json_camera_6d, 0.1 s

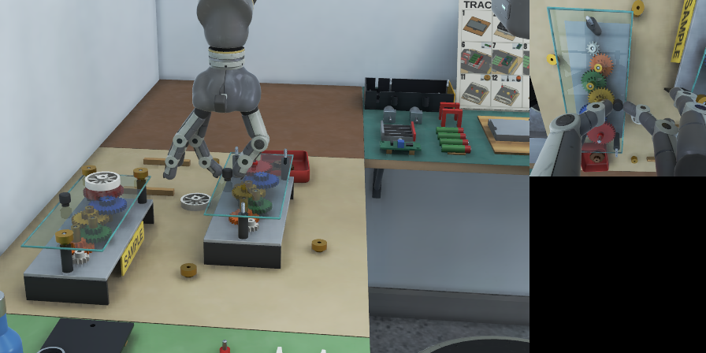R -64 -20 1345, -1 93 37, -99 -5 11, 16, tips 0 -21 176, 30 94 176, 0 19 178, -30 95 176. Base. Camera 603, 1 -93 -37
{"arm": {"position": [-0.064, -0.020, 1.345], "rotation": [-0.119, 0.370, -0.921, -0.993, -0.052, 0.107], "gripper": 0.016, "thumb": [0.000, -0.021, 0.176], "index": [0.030, 0.094, 0.176], "middle": [0.000, 0.019, 0.178], "ring": [-0.030, 0.095, 0.176]}, "base": [0.000, 0.000, 0.000]}

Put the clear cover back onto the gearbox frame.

{"arm": {"position": [-0.064, -0.028, 1.341], "rotation": [-0.119, 0.370, -0.921, -0.993, -0.051, 0.108], "gripper": 0.027, "thumb": [0.000, -0.029, 0.176], "index": [0.030, 0.107, 0.170], "middle": [0.000, 0.027, 0.178], "ring": [-0.030, 0.107, 0.170]}, "base": [0.000, 0.000, 0.000]}
